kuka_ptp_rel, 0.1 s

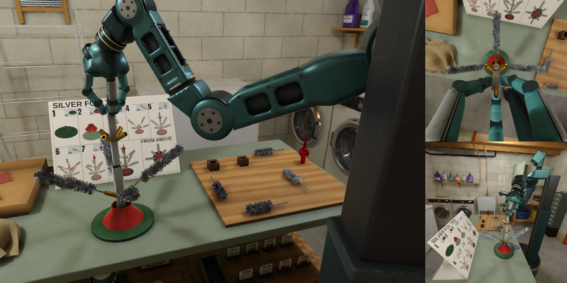R joints -77 59 89 4 -102 164, 217 562 326, 16 10 -98, 6 -99 -10, 11, tips 0 -15 152, 14 8 152, -9 5 151. Torso joints 656. Base. Camera -461 260 526, 93 8 -37, 8 -100 1

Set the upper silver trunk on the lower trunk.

PTP_REL {A1 -0.05, A2 -0.37, A3 0.05, A4 -0.13, A5 0.31, A6 0.01}
GRIP(0.0)
